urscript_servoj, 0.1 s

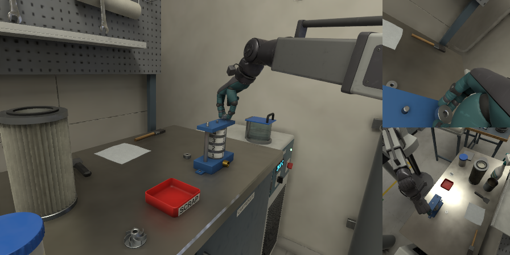R joints 26 96 169 5 -61 -9, 738 -298 165, -2 0 -100, 95 -31 -1, 20, tips 17 30 122, 23 64 123, 6 65 123, -8 28 68, -16 31 58. Torso joints 694. Base. Camera 330 340 319, 64 -72 -26, -74 -67 4
servoj([0.4478, 1.6819, 0.169, 0.0878, -1.0574, -0.1533])
rq_move(202)
set_thumb([0.017, 0.030, 0.122])
set_index([0.023, 0.064, 0.123])
set_middle([0.006, 0.065, 0.123])
set_ring([-0.008, 0.028, 0.068])
set_little([-0.016, 0.031, 0.058])
set_torso([0.694])
set_base([0.000, 0.000, 0.0000])

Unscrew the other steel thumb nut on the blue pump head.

servoj([0.5247, 1.6772, 0.196, 0.4339, -1.1992, -0.7556])
rq_move(242)
set_thumb([0.015, 0.042, 0.118])
set_index([0.022, 0.059, 0.121])
set_middle([0.006, 0.057, 0.120])
set_ring([-0.008, 0.028, 0.065])
set_little([-0.015, 0.031, 0.058])
set_base([0.000, 0.000, -0.0002])
